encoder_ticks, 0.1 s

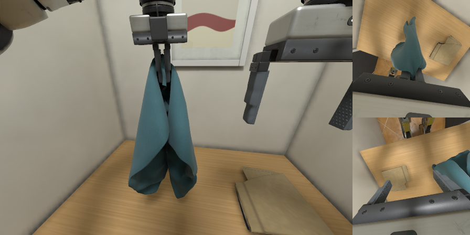R joints 153 34 -109 100 -37 101 -118, 314 -132 478, 0 0 -100, 0 100 0, 110. L joints 137 18 -98 66 -56 108 -117, 442 92 520, 14 -2 -99, 19 -98 5, 7. Torso joints 435. Base. Head 9 23. Camera 132 14 544, 91 14 -39, 15 -99 0
3788,2438,809,3184,1625,3200,706,110,3608,2254,938,2802,1407,3277,716,7,435,0,0,2048,2147,2310

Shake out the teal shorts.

3788,2438,809,3183,1625,3200,707,110,3630,2245,889,2786,1466,3280,790,7,434,0,0,2048,2147,2311
